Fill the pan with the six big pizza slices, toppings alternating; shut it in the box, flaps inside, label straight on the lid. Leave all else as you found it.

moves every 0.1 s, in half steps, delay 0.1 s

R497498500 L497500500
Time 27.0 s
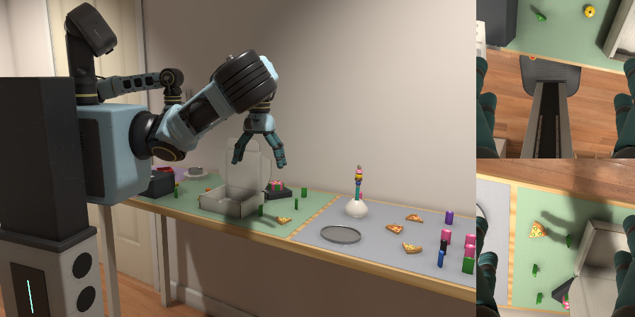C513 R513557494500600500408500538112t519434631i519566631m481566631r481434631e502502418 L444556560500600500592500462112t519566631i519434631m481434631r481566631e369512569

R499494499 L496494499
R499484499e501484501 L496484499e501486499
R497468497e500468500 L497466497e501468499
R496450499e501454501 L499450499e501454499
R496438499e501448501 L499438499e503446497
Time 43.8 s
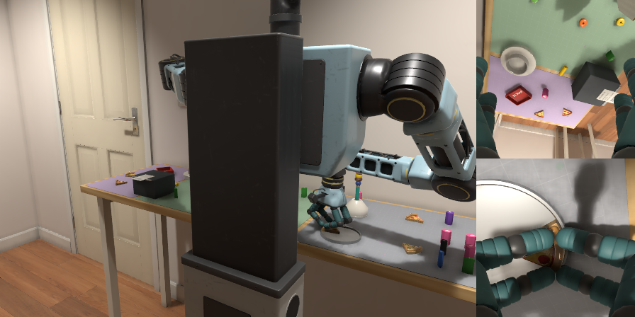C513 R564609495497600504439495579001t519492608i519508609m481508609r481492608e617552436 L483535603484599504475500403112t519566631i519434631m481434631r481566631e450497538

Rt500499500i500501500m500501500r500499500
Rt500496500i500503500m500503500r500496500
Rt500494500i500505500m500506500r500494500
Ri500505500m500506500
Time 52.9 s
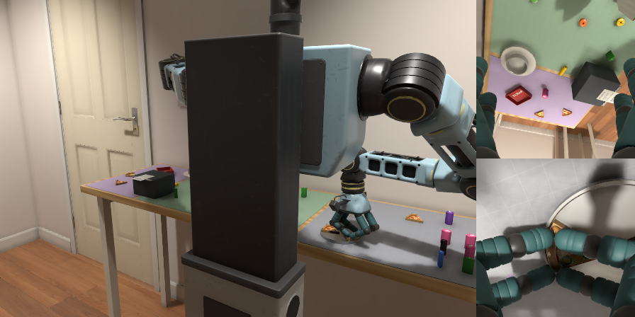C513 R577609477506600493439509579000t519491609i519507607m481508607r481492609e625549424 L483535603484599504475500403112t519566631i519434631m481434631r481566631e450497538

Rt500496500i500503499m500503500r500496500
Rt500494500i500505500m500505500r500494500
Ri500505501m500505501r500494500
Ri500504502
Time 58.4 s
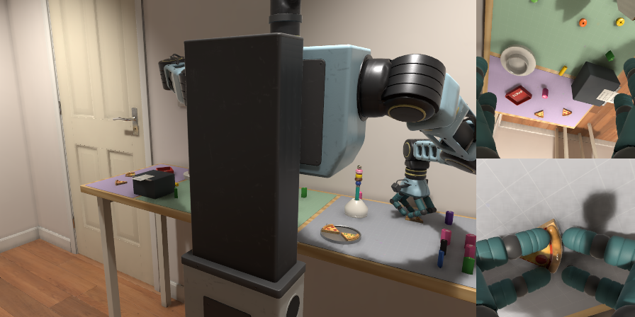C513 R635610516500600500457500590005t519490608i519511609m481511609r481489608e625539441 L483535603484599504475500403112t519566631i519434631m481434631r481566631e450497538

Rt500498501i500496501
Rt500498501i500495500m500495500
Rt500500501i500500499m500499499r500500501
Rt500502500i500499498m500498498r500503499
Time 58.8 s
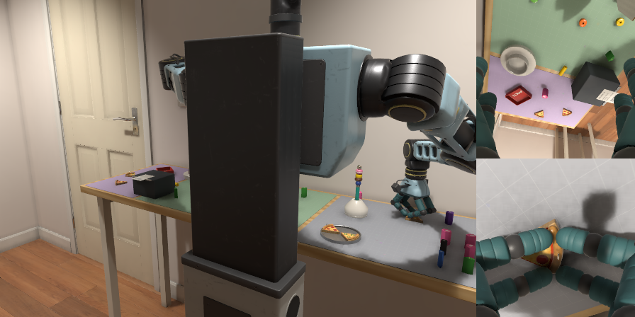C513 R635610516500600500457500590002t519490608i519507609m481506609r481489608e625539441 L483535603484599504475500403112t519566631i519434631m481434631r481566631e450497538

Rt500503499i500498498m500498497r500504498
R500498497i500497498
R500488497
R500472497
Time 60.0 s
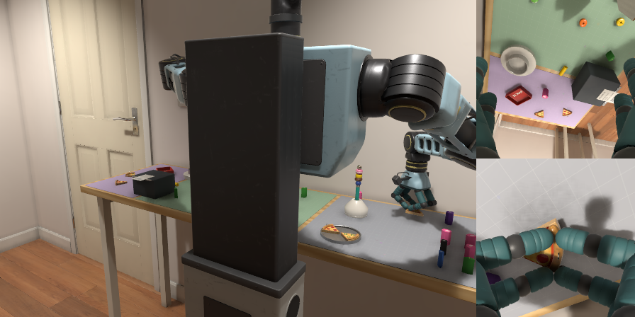C513 R635604516500600500457500590001t519491608i519508609m481506608r481490608e627537440 L483535603484599504475500403112t519566631i519434631m481434631r481566631e450497538

R464484473500462500500
R432474455499430501500
R396468434496398504500
R372466419494376506500
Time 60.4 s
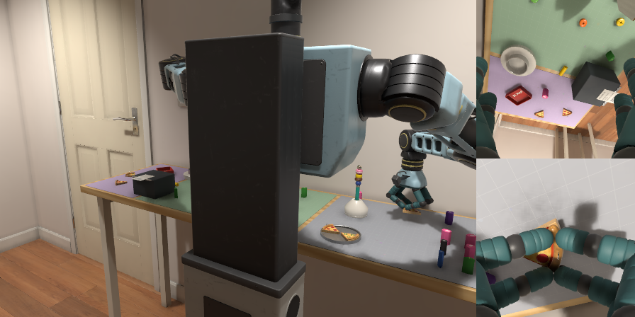C513 R628602512500600500436500577001t519491608i519508609m481506608r481490608e629537436 L483535603484599504475500403112t519566631i519434631m481434631r481566631e450497538

R358470408493366507500
R351476404494362509500e515492467
R349484402493360510500
R349490402493360513500
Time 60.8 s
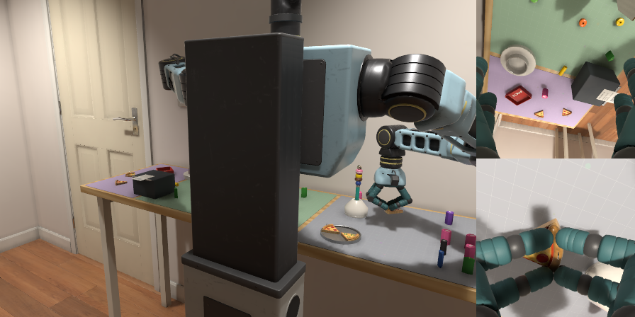C513 R605597498499600497401500513001t519491608i519508609m481506608r481490608e632537428 L483535603484599504475500403112t519566631i519434631m481434631r481566631e450497538

R349496402494360514500
R354502406496364516500
R364506413497370514500
R385508426497388514500
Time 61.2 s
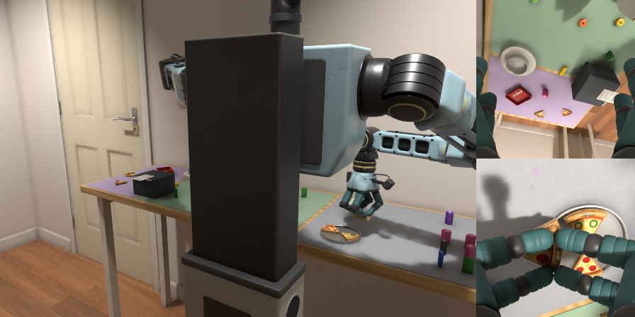C513 R581596483497600492420493440001t519491608i519508609m481506608r481490608e632538428 L483535603484599504475500403112t519566631i519434631m481434631r481566631e450497538

R410506440497410511500
R440506458499438510500
R467502476499464507500
hold
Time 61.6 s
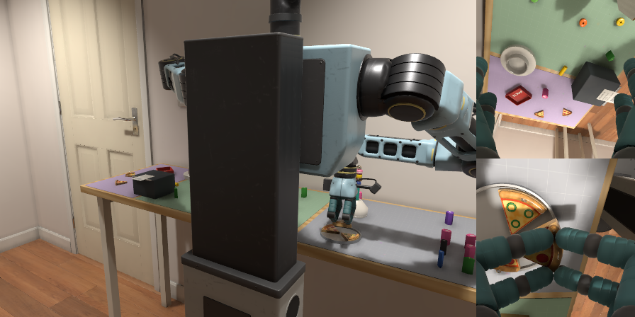C513 R566598473496599489460489409001t519491608i519508609m481506608r481490608e629540432 L483535603484599504475500403112t519566631i519434631m481434631r481566631e450497538

R496500496
hold
hold
R499516496497502500500m500497498r500505496
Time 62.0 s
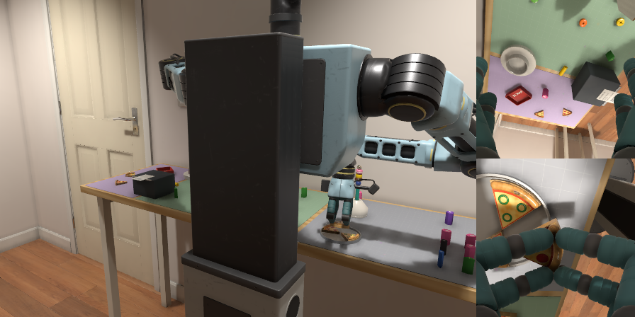C513 R565598473495599489462488408001t519491608i519508609m481506608r481490608e629540432 L483535603484599504475500403112t519566631i519434631m481434631r481566631e450497538

R499532496
R499546496496502501500
R499548496494502503500
R500538497496502501500
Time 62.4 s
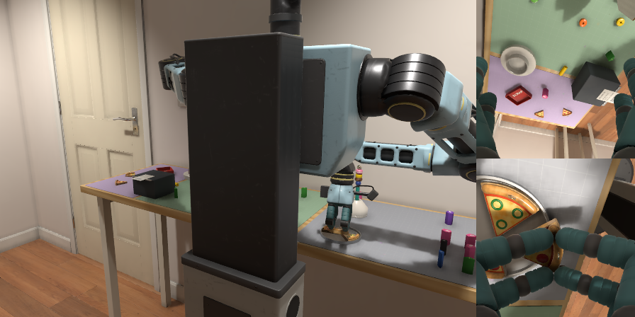C513 R565603473494599487462486409001t519491608i519508609m481506609r481490608e628542432 L483535603484599504475500403112t519566631i519434631m481434631r481566631e450497538

R501528499
R503516503
R504506507
R506502511
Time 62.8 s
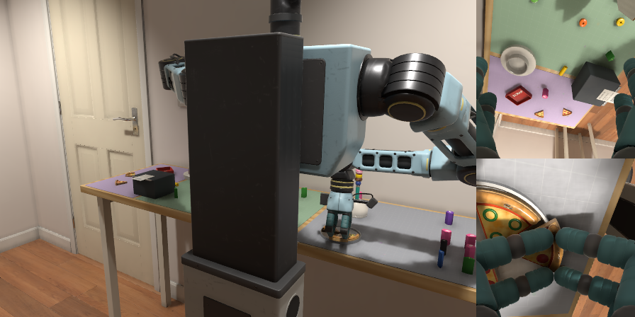C513 R565607473494599485461484409001t519491608i519508609m481507609r481491608e626544432 L483535603484599504475500403112t519566631i519434631m481434631r481566631e450497538

R506502514
R504504510508500497500
R504504504514500494500
R501506499518500493500
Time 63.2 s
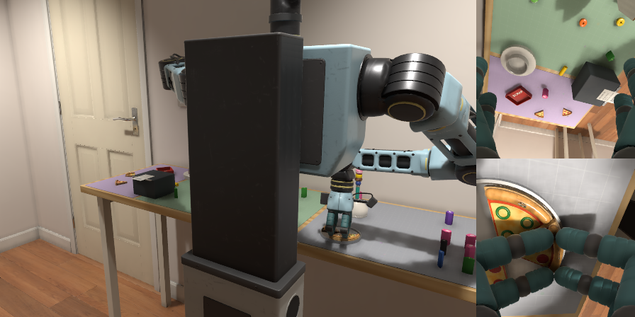C513 R566608476495599487461486409001t519491608i519508609m481507609r481491608e626543433 L483535603484599504475500403112t519566631i519434631m481434631r481566631e450497538

R501504496518500493500
hold
R500500497i500496497m500498498r500503498
Rt500501499i500499499m500499499r500501499
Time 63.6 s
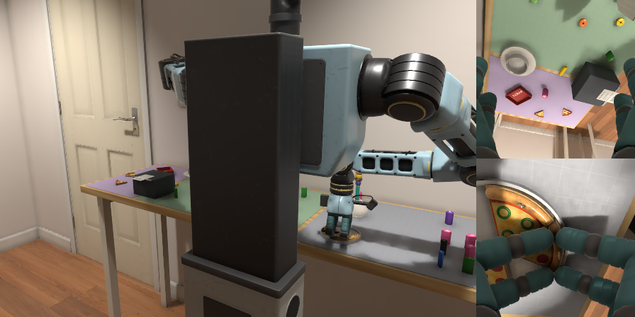C513 R566609476498600496461495408001t519491608i519508609m481507609r481491608e627544431 L483535603484599504475500403112t519566631i519434631m481434631r481566631e450497538

R500500497501500499500t500499500i500501500m500501500r500499500
Rt500496500i500503500m500503500r500497500
Rt500495500i500505500m500505500r500495500
Ri500505500m500507500r500497500
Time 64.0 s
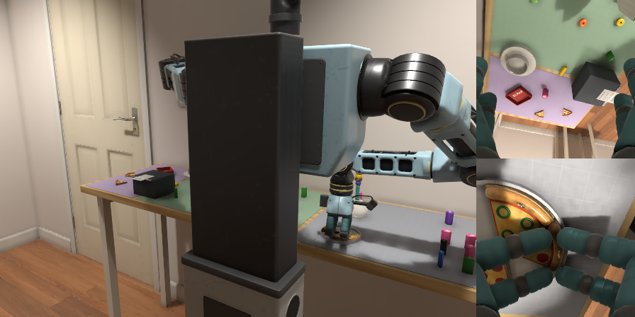C513 R566609476499600496461496408005t519489608i519510609m481508609r481489608e627544431 L483535603484599504475500403112t519566631i519434631m481434631r481566631e450497538

Rt500498501i500504500r500498501
Rr500499501
Rr500499501
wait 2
R500492497
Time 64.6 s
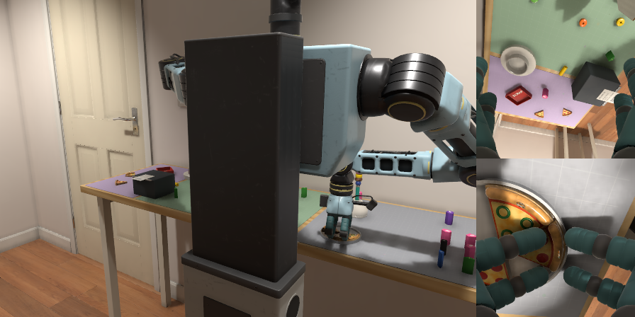C513 R566609476499600497461496408013t519486609i519514609m481514609r481486609e627544431 L483535603484599504475500403112t519566631i519434631m481434631r481566631e450497538

R500482497
R501468499
R499458501500502500500
R480454520500514500500
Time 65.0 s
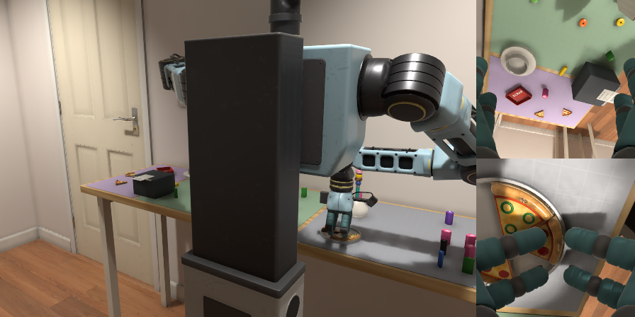C513 R566606476499600497461497408013t519486609i519514609m481514609r481486609e627543431 L483535603484599504475500403112t519566631i519434631m481434631r481566631e450497538

R458454543501530499500
R427456574501550499500
R403458601503566497500
R385466617503576497500
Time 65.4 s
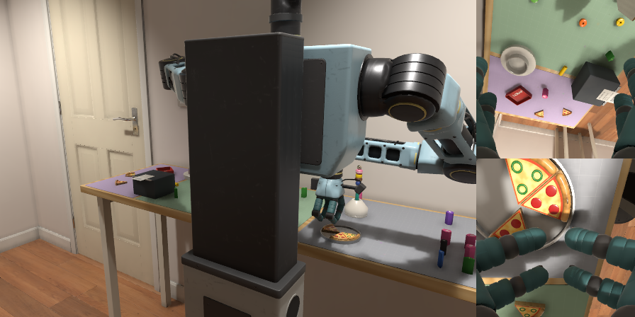C513 R559598484499600497444497417013t519486609i519514609m481514609r481486609e623544439 L483535603484599504475500403112t519566631i519434631m481434631r481566631e450497538

R378476624503580497500
R381490618504578499500
R392500607504572499500
R412506587506560500500
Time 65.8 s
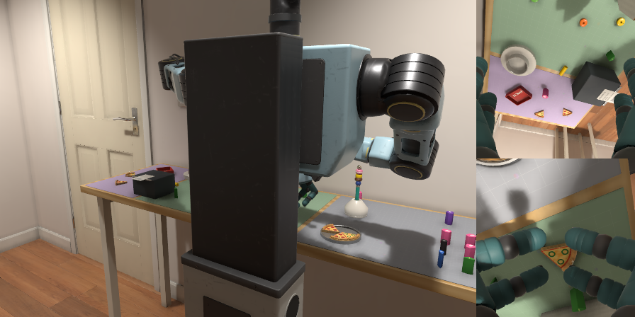C513 R540595504500600498414499449013t519486609i519514609m481514609r481486609e602546457 L483535603484599504475500403112t519566631i519434631m481434631r481566631e450497538

R433508566506548500500
R459508538506530500500
hold
R494502506
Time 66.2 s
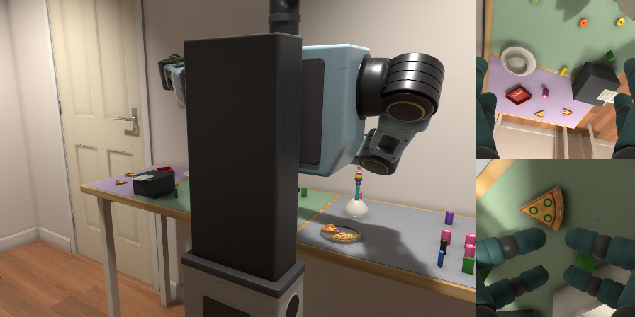C513 R529596515500600499404500472013t519486609i519514609m481514609r481486609e586545464 L483535603484599504475500403112t519566631i519434631m481434631r481566631e450497538

hold
hold
hold
R503522483
R507544470
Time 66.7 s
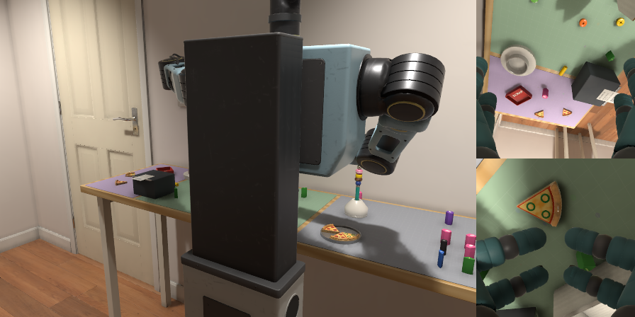C513 R529597516500600500404500473013t519486609i519514609m481514609r481486609e585545464 L483535603484599504475500403112t519566631i519434631m481434631r481566631e450497538

R507556467
R505556472
R503546483
R501538490
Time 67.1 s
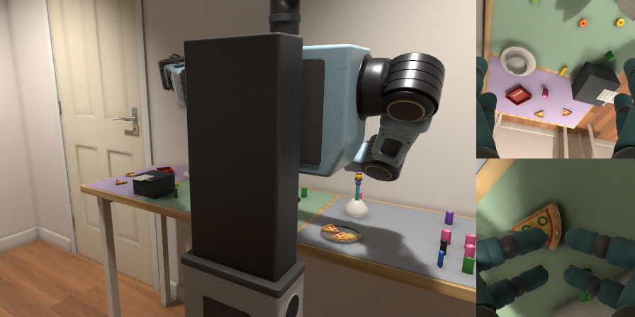C513 R529604512500600500404500473013t519486609i519514609m481514609r481486609e587549461 L483535603484599504475500403112t519566631i519434631m481434631r481566631e450497538

R501526496
R500518497
R501510496
hold
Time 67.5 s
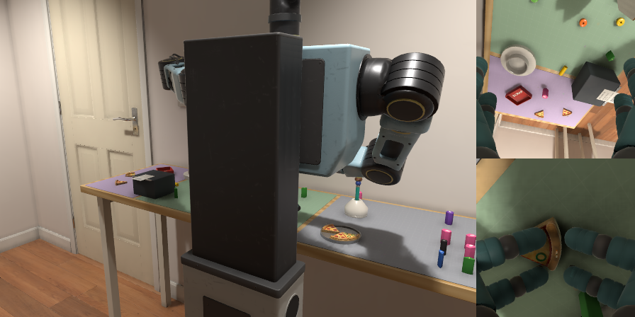C513 R530610511500600500404500473013t519486609i519514609m481514609r481486609e586550460 L483535603484599504475500403112t519566631i519434631m481434631r481566631e450497538

R500504497t500504500i500495500m500495500r500504500
Rr500504501
Rt500504501r500504501
Rt500504501i500495500m500495500r500499501
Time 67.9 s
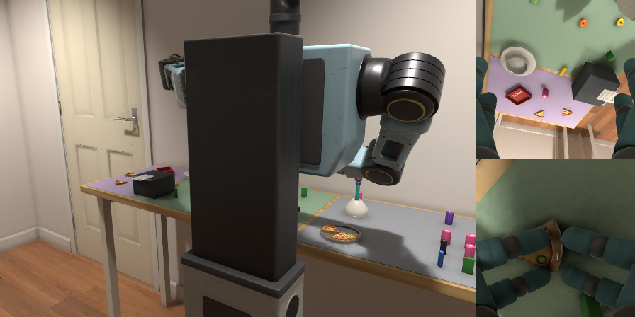C513 R530610511500600500404500473006t519489608i519511609m481511609r481489608e586550460 L483535603484599504475500403112t519566631i519434631m481434631r481566631e450497538

Rt500498501i500495500m500495500
hold
R500502497t500501500i500499499m500500499r500501500
Rt500504499i500499498m500499498r500504498
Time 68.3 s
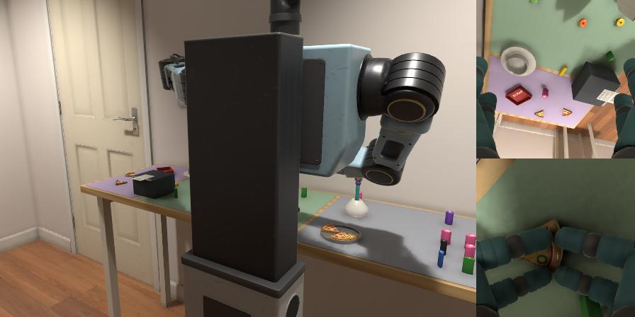C513 R529610511500600500404500473001t519490608i519507609m481506609r481489608e586550460 L483535603484599504475500403112t519566631i519434631m481434631r481566631e450497538

R501500499m500499498r500505498
R500494497i500497498
R500486497r500503499
R500470497i500496497m500497498
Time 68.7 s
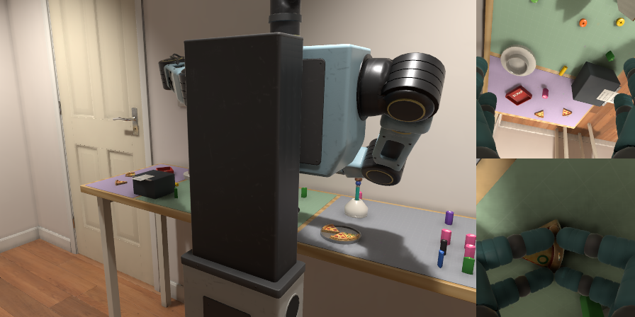C513 R530610511500600500404500473001t519492608i519509609m481507608r481491608e587550460 L483535603484599504475500403112t519566631i519434631m481434631r481566631e450497538

R500458497
R500464497t500503498i500494496m500496497r500504498
hold
hold
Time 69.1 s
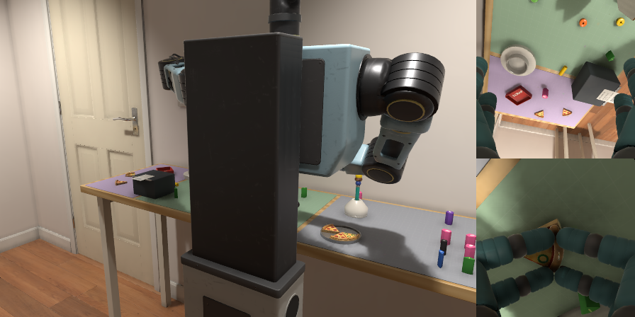C513 R530605511500600500404500473001t519492609i519508609m481507608r481490608e587549460 L483535603484599504475500403112t519566631i519434631m481434631r481566631e450497538

hold
Rr500504497
hold
R513490487500502503500
R529474470500504506500
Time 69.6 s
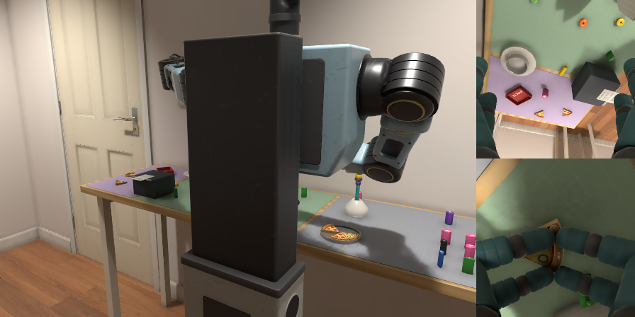C513 R530604511500600500404500473001t519492609i519508609m481507608r481490608e588549460 L483535603484599504475500403112t519566631i519434631m481434631r481566631e450497538

R559460443499508507500
R587454414497512511500e611510438
R607464397496514513500
R611480390496514513500
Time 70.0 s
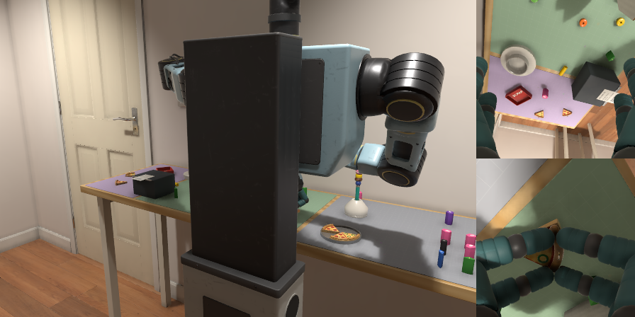C513 R539598502495600500403495478001t519492609i519508609m481507608r481490608e604551451 L483535603484599504475500403112t519566631i519434631m481434631r481566631e450497538

R598494400496514510500
R580506419494512509500
R556508443
R531506466497504503500
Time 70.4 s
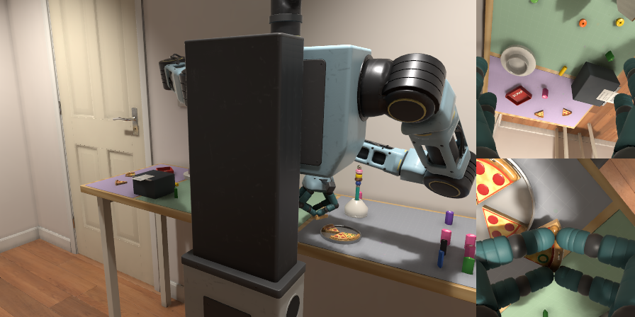C513 R553597488489599500402489485001t519492609i519508609m481507608r481490608e616551438 L483535603484599504475500403112t519566631i519434631m481434631r481566631e450497538

hold
hold
hold
hold
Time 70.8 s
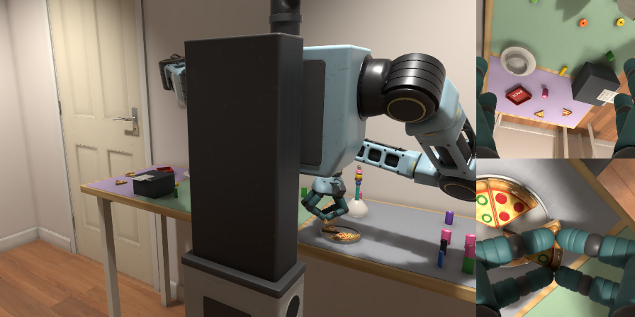C513 R557597484488599499402488487001t519492609i519508609m481507608r481490608e620551433 L483535603484599504475500403112t519566631i519434631m481434631r481566631e450497538

R500518497499496504500
R500534497499494510500
R500548497497492514500
R503548497497492514500
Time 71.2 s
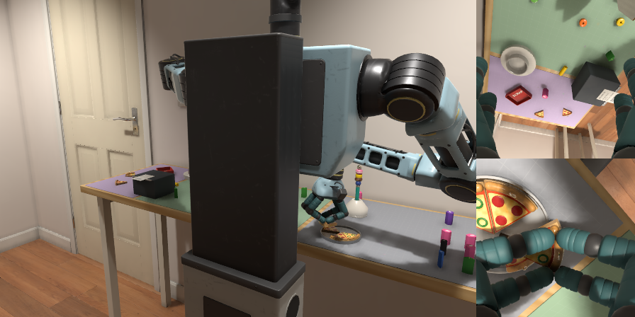C513 R557601484485599498402485485001t519492609i519508609m481507608r481490608e620552432 L483535603484599504475500403112t519566631i519434631m481434631r481566631e450497538

R503540497499494510500
R503528497
R507516499
R511506500
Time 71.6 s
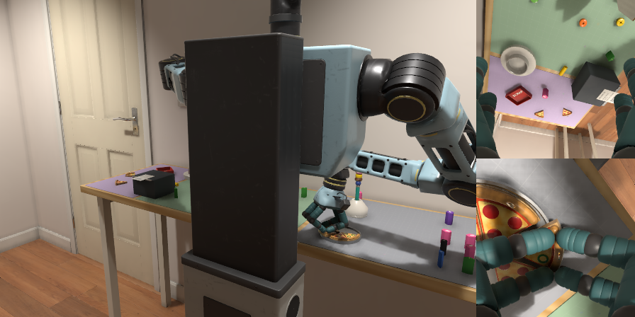C513 R557607484480598496404479482001t519492609i519508609m481507608r481491608e620553429 L483535603484599504475500403112t519566631i519434631m481434631r481566631e450497538

R514502500
R517502500
R514504500501500493500
R507504499503500486500
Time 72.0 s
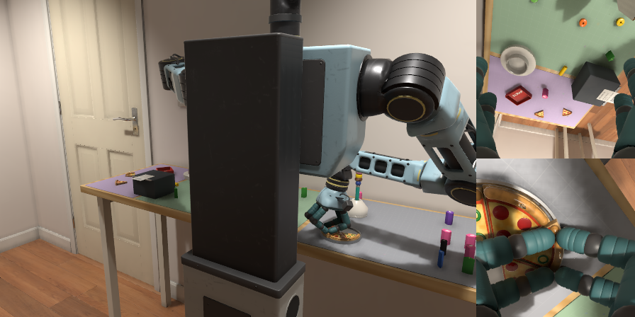C513 R559608484480598496404479482000t519492608i519509609m481507608r481491608e621552428 L483535603484599504475500403112t519566631i519434631m481434631r481566631e450497538

R501504499504500482500
R499504499504500482500
R499502499503500486500
Rt500502498i500495496m500497498r500503498
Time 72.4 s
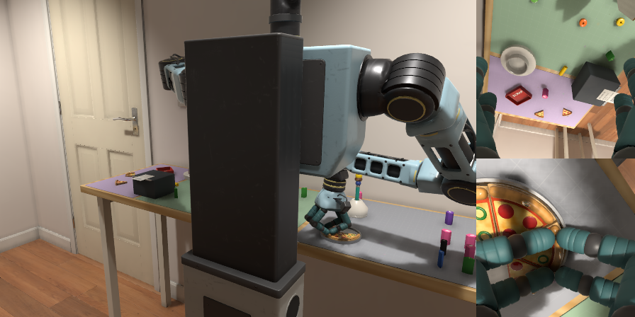C513 R560609484489599498402489481000t519492608i519509609m481507608r481491608e620552430 L483535603484599504475500403112t519566631i519434631m481434631r481566631e450497538

Rt500501500i500498499m500499500r500501500
Rt500499500i500501500m500501500r500499500
Rt500497500i500504500m500504500r500497500
Rt500495500i500506500m500506500r500495500
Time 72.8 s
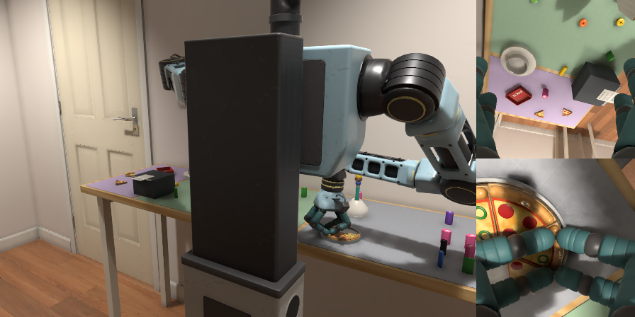C513 R560609484492600498402491481001t519491608i519509609m481507608r481490608e619553431 L483535603484599504475500403112t519566631i519434631m481434631r481566631e450497538

Rt500495500m500506500r500496500
Rm500504501r500497501
hold
Rt500499501
hold
Rm500501500
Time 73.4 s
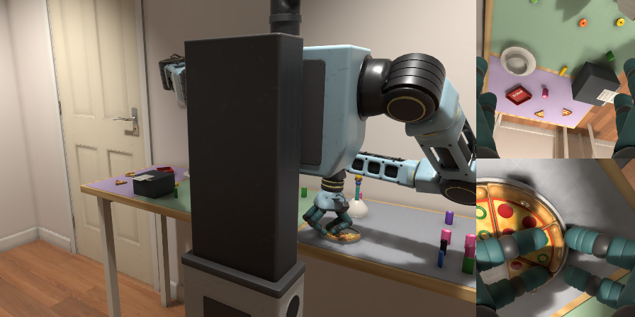C513 R560609484492600498402491481013t519485609i519515609m481514609r481486609e619553431 L483535603484599504475500403112t519566631i519434631m481434631r481566631e450497538

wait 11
R501492496 L522500474501488499500t500488500i500512500m500512500r500488500
R501484496 L548502452503476497500
R501468496 L581504420504462493500t500489500i500511500m500511500r500489500e490500496
R500454497 L605506399504450490500t500489499i500510499m500510499r500490499
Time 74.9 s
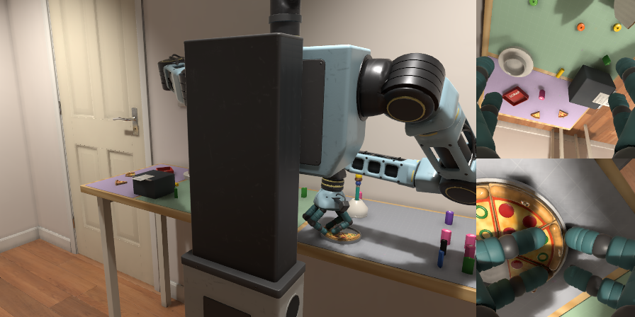C513 R560608484492600498402491481013t519485609i519515609m481514609r481486609e619552431 L486536600484599504481501402098t519557632i519442632m481442632r481558632e450497538

R501436499501500499500 L619508385504444487500t500489498i500511500m500511500r500489500
R500420497501500496500 L626508377504442487500t500489493i500511495m500511495r500489495
R500398497501500493500 L628508376501442487500t500485484i500512488m500512488r500488488
R499384499501500490500e510452555 L629508375501442487500t500485483i500517482m500517482r500483482
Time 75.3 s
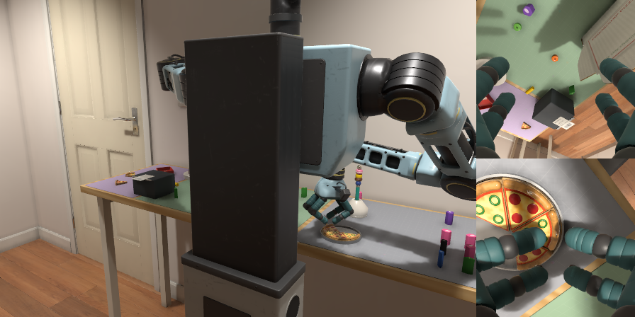C513 R560598484492600499402492481013t519485609i519515609m481514609r481486609e620550433 L504537583488599504510505401073t519543629i519454631m481454631r481546631e449497538

R499390499501500487500e515438562 L629510375500440489500t500488487i500514485m500514485r500486485e551494517
R500410497501500487500e515434559 L628510376498440487500t500491491i500511488m500511488r500489488e560490517
R501444496e510454538 L619508382498442487500t500491496i500509493m500509493r500491493
R501472496 L609508392497448489500t500490498i500508496m500508496r500492496
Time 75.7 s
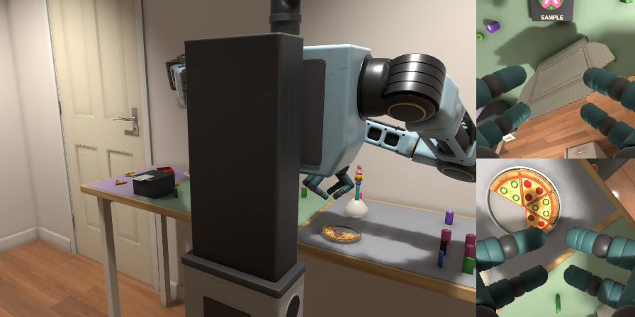C513 R560581484498600500402498481013t519485609i519515609m481514609r481486609e622542442 L525539564494600502542505409039t519527611i519472613m481472613r481529613e457497540

L591506410499456490500i500509498m500509498r500491498
L570504429499466493500t500495500i500506499m500506499r500494499
L544502456499478496500t500496500i500506499m500506499r500494499
L521500476t500499500i500502499m500502499r500498499
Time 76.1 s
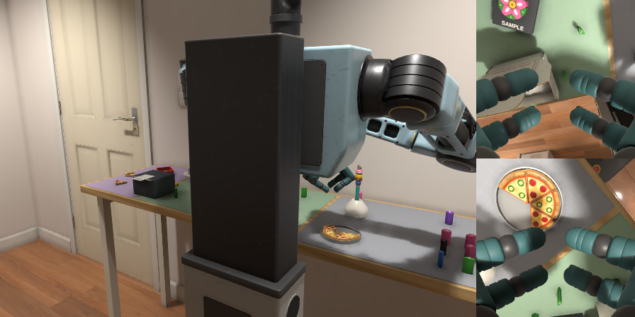C513 R560577484500600500402500481013t519485609i519515609m481514609r481486609e623539444 L542540548498600501566502425019t519516609i519481609m481481609r481519609e468496542

Lt500495497i500507496m500507496r500493496
Lt500498499i500503499m500503499r500497499
Lt500496498i500506497m500506497r500494497
Lt500502502i500499502m500499502r500501502
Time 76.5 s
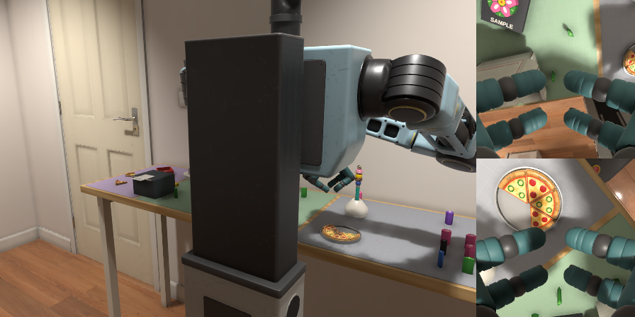C513 R560577484500600500402500481013t519485609i519515609m481514609r481486609e623539444 L544540546499600500568501427010t519513607i519486607m481486607r481514607e469496542

B500501500
Lr500502502 B500505500
Li500499501m500499501 B499510500
B498514500
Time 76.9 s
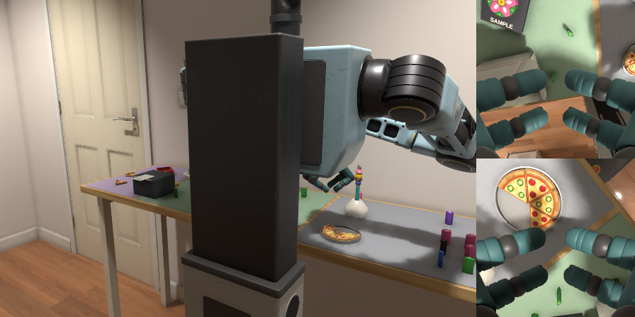C513 R559577484500600500402500481013t519485609i519515609m481514609r481486609e621539445 L543540546499600500568501427013t519514609i519486609m481486609r481514609e467496544

R494498500 B498519500
B498525500
B498529500
B497533500
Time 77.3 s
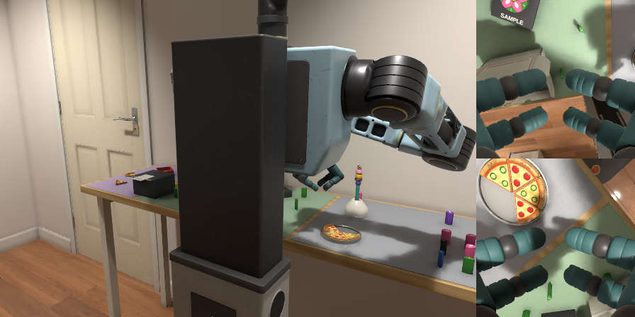C513 R551577489500600500402500481013t519485609i519515609m481514609r481486609e612539450 L535540551499600500568501427013t519515609i519486609m481486609r481514609e458496549

B497538500
B496542500
B496545500
B496549500
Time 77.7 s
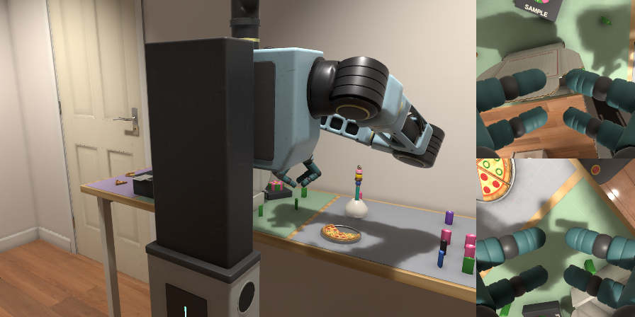C513 R538577496500600500402500481013t519485609i519515609m481514609r481486609e601539457 L522540558499600500568501427013t519515609i519486609m481486609r481514609e446496555

B495552500
B495555500
B495558501
B495561500
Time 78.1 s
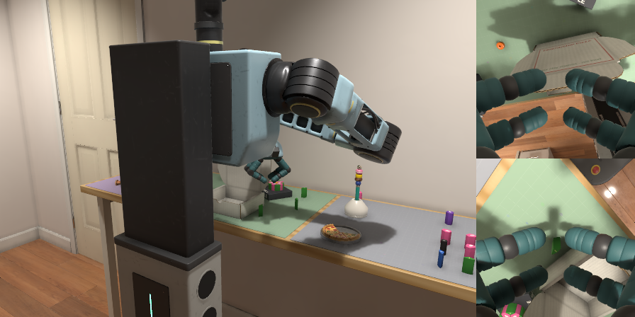C513 R515577509500600500402500481013t519485609i519515609m481514609r481486609e575539471 L499540571499600500568501427013t519515609i519486609m481486609r481514609e420496569

B494563500
B494564500
B494566500
B495567500
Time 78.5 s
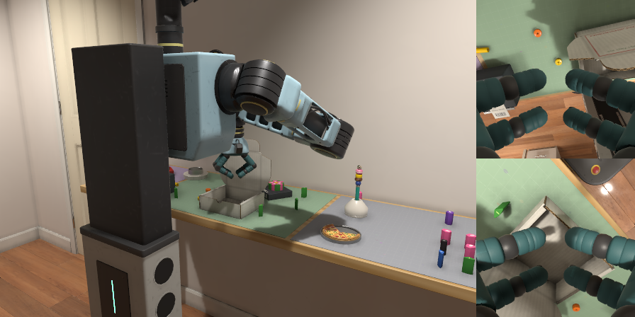C513 R493577521500600500402500481013t519485609i519515609m481514609r481486609e556539481 L477540583499600500568501427013t519515609i519486609m481486609r481514609e402496579

B494567500
B494567500
B494568500
B494568501
